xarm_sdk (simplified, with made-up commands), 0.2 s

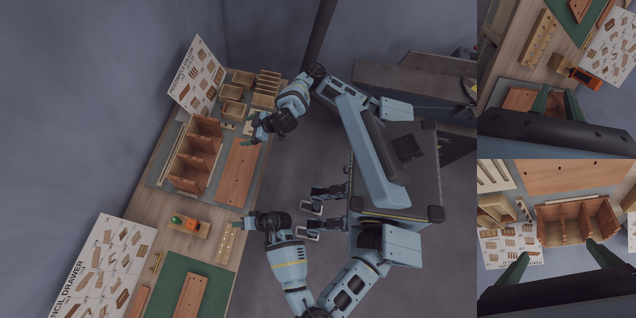R 578 -97 316, 71 -3 -70, -2 100 -7, 110. L 526 277 208, 68 13 -72, 68 25 69, 30. Base. Camera 472 375 1182, 11 -36 -92, -97 -23 -3
right.set_servo_cartesian([577.8, -97.4, 316.5, -174.1, 45.2, -174.6])
right.set_gripper_position(850)
left.set_servo_cartesian([526.3, 277.1, 207.5, 136.2, 4.6, 105.5])
left.set_gripper_position(229)
base.move(0.0, 0.0, 0.0)

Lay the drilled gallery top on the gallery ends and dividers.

right.set_servo_cartesian([592.4, -74.0, 270.3, -177.6, 39.2, -180.4])
left.set_servo_cartesian([534.5, 241.5, 193.3, 128.2, 3.3, 100.5])
